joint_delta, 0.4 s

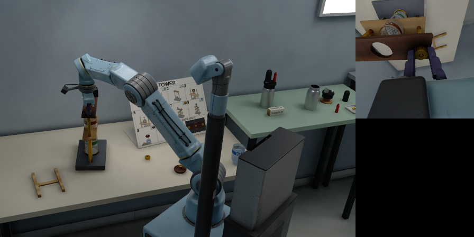R joints -24 39 -33 67 -9 95 89, 648 70 292, 0 -1 -100, -82 57 -1, 24. Torso joints 417. Base. Camera -628 1089 1159, 54 -69 -49, -76 -64 6

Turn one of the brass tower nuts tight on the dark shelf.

R485501472509517495602476 B500500500
